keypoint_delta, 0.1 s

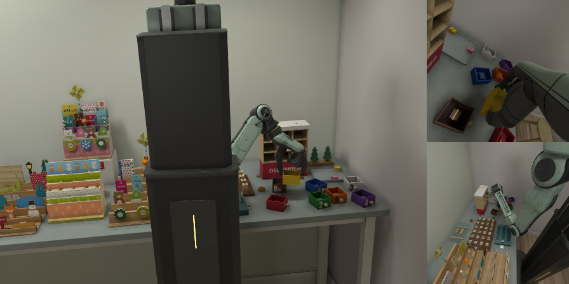R 279 674 1532, -3 99 -10, 98 1 -21, 40, tips 19 16 149, 19 97 150, 8 54 76, -13 52 67. Base. Camera 781, -2 33 94, 100 5 0

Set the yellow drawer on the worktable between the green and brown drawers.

R518520487516501505483500498t500513499i501487499m500500500r500500500 B500500500
